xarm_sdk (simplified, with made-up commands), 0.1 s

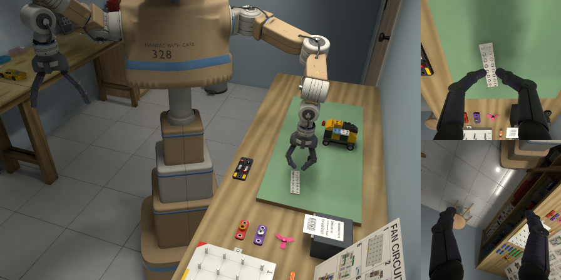R 404 -370 403, 0 0 -100, 0 100 0, 126, tips 0 -74 146, 0 74 147. L 430 390 88, -1 0 -100, 46 89 0, 16, tips 0 17 146, 0 -16 146. Base. Camera 1369 -84 892, -81 13 -57, 16 99 0
right.set_servo_cartesian([403.8, -370.3, 403.0, 179.9, 0.1, 180.0])
right.set_gripper_position(850)
right.move_thumb(0.0, -74.4, 146.1)
right.move_index(0.0, 73.6, 146.7)
left.set_servo_cartesian([430.1, 390.4, 87.6, -180.0, -0.3, 152.8])
left.set_gripper_position(106)
left.move_thumb(0.0, 16.8, 145.9)
left.move_index(0.0, -15.6, 146.0)
base.move(0.0, 0.0, 0.0)

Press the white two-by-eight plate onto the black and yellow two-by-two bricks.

right.set_servo_cartesian([403.8, -370.7, 402.9, 179.9, 0.1, 180.0])
left.set_servo_cartesian([443.5, 376.9, 78.2, -180.0, 0.2, 158.4])
left.set_gripper_position(117)
left.move_thumb(0.0, 17.3, 145.8)
left.move_index(0.0, -16.8, 146.3)
